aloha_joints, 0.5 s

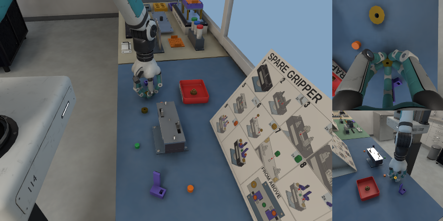R joints -61 48 98 0 35 -48, 331 481 24, 0 0 -100, -32 95 0, 19, tips 0 -17 146, 15 -5 146, 10 14 146, -10 15 146, -17 -5 146. Torso joints 760. Camera 364 -261 548, 4 77 -64, 100 -6 0
[-1.057, 0.831, 1.703, 0.000, 0.607, -0.837, 0.12, 0.000, -0.017, 0.146, 0.015, -0.005, 0.146, 0.010, 0.014, 0.146, -0.010, 0.015, 0.146, -0.017, -0.005, 0.146, 0.760]

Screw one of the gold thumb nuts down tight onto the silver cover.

[-0.981, 0.668, 1.839, 0.001, 0.630, -1.484, 0.03, 0.000, -0.005, 0.140, -0.001, 0.001, 0.136, 0.000, -0.001, 0.136, 0.000, -0.001, 0.135, 0.000, 0.000, 0.135, 0.760]
